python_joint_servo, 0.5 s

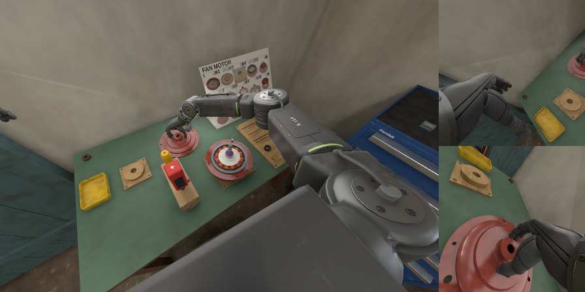R joints 76 26 -97 67 97 -38 -22, 621 -67 29, 0 0 -100, 56 83 0, 57, tips 13 5 105, 20 75 106, 5 75 105, -8 34 55, -18 33 51. L joints 147 61 -129 114 91 -67 50, 502 270 348, 0 0 -100, -100 0 0, 81, tips 13 10 103, 18 -89 104, 3 -90 105, -11 -90 102, -24 -88 86. Torso joints 714. Base. Camera 120 -33 567, 53 -27 -80, -46 -89 0
right.servo_j([1.334, 0.459, -1.697, 1.166, 1.695, -0.657, -0.381])
right.gripper.move(0.057)
right.move_thumb(0.013, 0.005, 0.105)
right.move_index(0.020, 0.075, 0.106)
right.move_middle(0.005, 0.075, 0.105)
right.move_ring(-0.008, 0.034, 0.055)
right.move_little(-0.018, 0.033, 0.051)
left.servo_j([2.567, 1.064, -2.243, 1.988, 1.581, -1.173, 0.865])
left.gripper.move(0.081)
left.move_thumb(0.013, 0.010, 0.103)
left.move_index(0.018, -0.089, 0.104)
left.move_middle(0.003, -0.090, 0.105)
left.move_ring(-0.011, -0.090, 0.102)
left.move_little(-0.024, -0.088, 0.086)
torso.move(0.714)
base.move(0.000, 0.000, 0.000)

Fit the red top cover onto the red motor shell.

right.gripper.move(0.042)
right.move_thumb(0.013, 0.011, 0.105)
right.move_index(0.020, 0.067, 0.106)
right.move_middle(0.005, 0.064, 0.105)
